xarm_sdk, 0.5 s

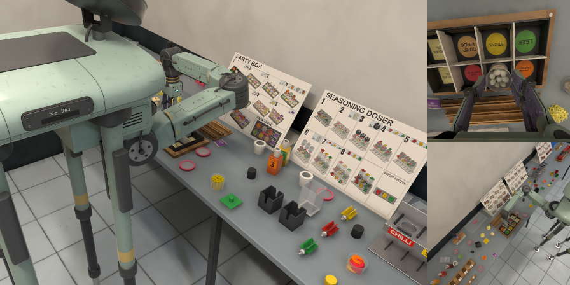R 593 331 73, 0 0 -100, 9 100 0, 50. Base. Camera -188 -750 819, 58 60 -55, 75 -66 7
arm.set_servo_cartesian([593.2, 331.1, 73.1, -179.9, 0.0, 174.8])
arm.set_gripper_position(358)
base.move(0.0, 0.0, 0.0)

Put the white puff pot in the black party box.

arm.set_servo_cartesian([593.3, 331.3, 60.6, -180.0, 0.0, 174.8])
arm.set_gripper_position(338)
base.move(-0.1, 0.0, 0.0)
